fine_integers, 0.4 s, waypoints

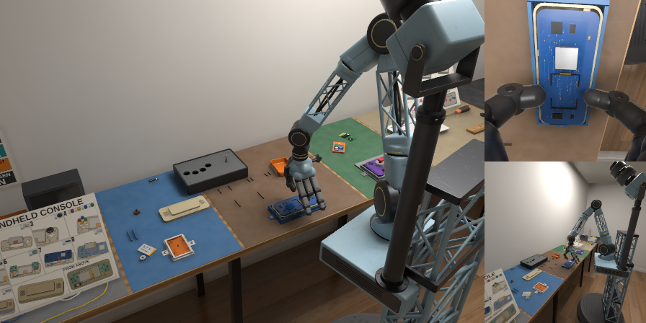R 471 13 71, 0 -1 -100, -98 22 0, 43, tips 0 -34 158, 30 118 163, 0 32 160, -30 115 165. Base. Camera -438 1036 1115, 65 -53 -55, -65 -76 -3
47149,1320,7100,19582,-24523,91,4277,0,-3430,15829,3034,11798,16277,0,3177,16014,-3034,11511,16521,0,0,0

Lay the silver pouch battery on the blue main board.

47254,1653,7112,19398,-24729,52,4209,0,-3386,15813,3034,12517,15699,0,3200,15955,-3034,12437,15735,-3,0,2
